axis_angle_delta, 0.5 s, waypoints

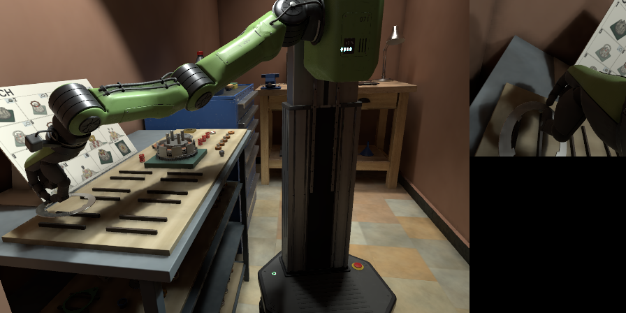R 388 -725 867, -5 -5 -100, -49 -87 7, 1, tips 17 34 107, 19 56 108, 7 43 69, -10 41 61. Base. Camera 951 -384 1121, -95 5 -31, 7 100 -5

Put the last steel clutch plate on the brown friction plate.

position: -0.1 0.0 1.3; rotation: 0.18 -0.18 0.97 1.4; gripper: 0.0; thumb: 0.1 0.4 -0.2; index: 0.1 -0.4 -0.2; middle: 0.0 0.0 0.0; ring: 0.0 0.0 0.1
base: 0.0 0.0 0.0
